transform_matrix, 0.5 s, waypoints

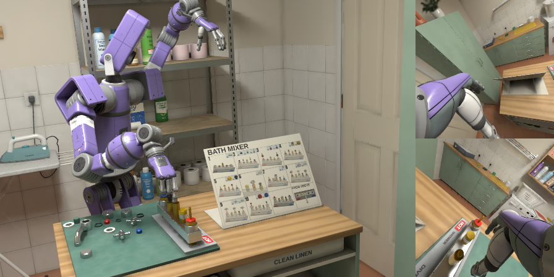R 534 -314 164, -2 -1 -100, 87 -49 -1, 51, tips 16 1 124, 15 89 124, 6 44 75, -10 40 66. L 349 280 617, 0 0 -100, -100 0 0, 96, tips 15 12 123, 21 -106 124, 4 -106 125, -13 -107 122. Base. Camera 1443 -1408 704, -54 80 -24, 84 54 -7
right matrix: 0.492 0.870 -0.017 0.534 0.870 -0.492 -0.006 -0.314 -0.014 -0.012 -1.000 0.164; gripper: 0.051; thumb: 0.016 0.001 0.124; index: 0.015 0.089 0.124; middle: 0.006 0.044 0.075; ring: -0.010 0.040 0.066
left matrix: 0.000 -1.000 0.000 0.349 -1.000 0.000 -0.001 0.280 0.001 0.000 -1.000 0.617; gripper: 0.096; thumb: 0.015 0.012 0.123; index: 0.021 -0.106 0.124; middle: 0.004 -0.106 0.125; ring: -0.013 -0.107 0.122
base: 0.000 0.000 0.000

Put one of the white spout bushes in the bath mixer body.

right matrix: 0.050 0.999 0.002 0.413 0.999 -0.050 -0.002 -0.350 -0.002 0.002 -1.000 0.102; gripper: 0.034; thumb: 0.015 0.013 0.111; index: 0.016 0.080 0.109; middle: 0.006 0.044 0.074; ring: -0.010 0.040 0.065
left matrix: 0.000 -1.000 0.000 0.348 -1.000 0.000 0.000 0.279 0.000 0.000 -1.000 0.616
